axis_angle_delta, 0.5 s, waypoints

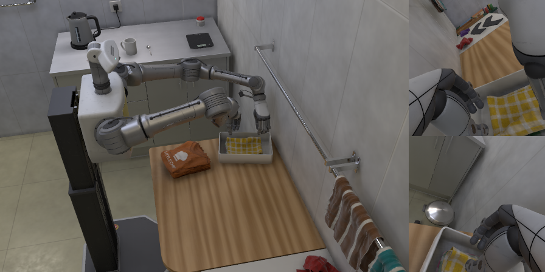R 624 151 125, -1 -6 -100, 47 88 -5, 26, tips 15 30 134, 25 72 136, 6 72 135, -11 72 131. L 763 123 126, -2 -6 -100, -6 100 -6, 26, tips 15 -29 134, 25 -71 135, 7 -72 135, -12 -72 131. Base. Camera 237 -1408 1400, 12 76 -63, 98 -18 -3

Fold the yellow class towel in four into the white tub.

right position: 0.0 0.0 0.1; rotation: -0.53 0.56 0.64 0.1; gripper: 2.5; thumb: 0.0 0.1 0.0; index: 0.0 -0.3 0.0; middle: 0.0 -0.2 0.0; ring: 0.0 -0.3 0.0
left position: 0.0 0.0 0.1; rotation: 0.60 -0.80 0.00 0.3; gripper: 2.4; thumb: 0.0 -0.2 0.0; index: 0.0 0.2 0.0; middle: 0.0 0.3 0.0; ring: 0.0 0.1 0.0
base: 0.0 0.0 0.0
